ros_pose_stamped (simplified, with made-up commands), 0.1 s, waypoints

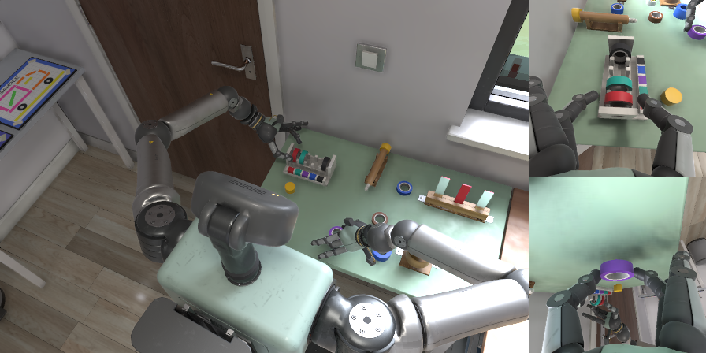R 421 -47 35, 21 59 -78, -93 37 4, 44, tips 0 -33 145, 23 85 142, 0 28 146, -23 79 144. L 636 214 73, 9 -78 -62, -100 -8 -4, 58, tips 0 39 145, 23 -101 130, 0 -37 146, -23 -100 131. Base. Camera -163 -256 1250, 45 35 -82, 49 -87 -10
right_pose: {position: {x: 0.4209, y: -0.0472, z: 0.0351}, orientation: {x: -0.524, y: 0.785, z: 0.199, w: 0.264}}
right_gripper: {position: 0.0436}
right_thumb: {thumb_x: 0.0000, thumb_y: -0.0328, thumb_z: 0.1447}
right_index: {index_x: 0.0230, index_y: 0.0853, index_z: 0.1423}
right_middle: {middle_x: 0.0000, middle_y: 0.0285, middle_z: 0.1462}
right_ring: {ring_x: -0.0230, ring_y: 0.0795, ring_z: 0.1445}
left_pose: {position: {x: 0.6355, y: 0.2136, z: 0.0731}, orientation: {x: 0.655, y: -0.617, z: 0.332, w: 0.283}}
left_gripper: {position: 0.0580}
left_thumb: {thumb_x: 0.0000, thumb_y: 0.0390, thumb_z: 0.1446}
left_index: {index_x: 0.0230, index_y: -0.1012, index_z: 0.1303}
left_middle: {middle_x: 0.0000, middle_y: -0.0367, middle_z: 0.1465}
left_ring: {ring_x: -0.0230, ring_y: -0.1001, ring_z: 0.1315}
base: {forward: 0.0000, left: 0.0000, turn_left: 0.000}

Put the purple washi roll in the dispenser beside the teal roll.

right_pose: {position: {x: 0.4312, y: -0.0384, z: 0.0616}, orientation: {x: -0.430, y: 0.836, z: 0.247, w: 0.235}}
right_gripper: {position: 0.0299}
right_thumb: {thumb_x: 0.0000, thumb_y: -0.0199, thumb_z: 0.1421}
right_index: {index_x: 0.0230, index_y: 0.0887, index_z: 0.1397}
right_middle: {middle_x: 0.0000, middle_y: 0.0106, middle_z: 0.1414}
right_ring: {ring_x: -0.0230, ring_y: 0.0784, ring_z: 0.1449}
left_pose: {position: {x: 0.6345, y: 0.2242, z: 0.1120}, orientation: {x: 0.603, y: -0.678, z: 0.353, w: 0.229}}
left_gripper: {position: 0.0582}
left_thumb: {thumb_x: 0.0000, thumb_y: 0.0391, thumb_z: 0.1446}
left_index: {index_x: 0.0230, index_y: -0.1019, index_z: 0.1293}
left_middle: {middle_x: 0.0000, middle_y: -0.0368, middle_z: 0.1465}
left_ring: {ring_x: -0.0230, ring_y: -0.1031, ring_z: 0.1285}
base: {forward: -0.0006, left: -0.0001, turn_left: 0.000}
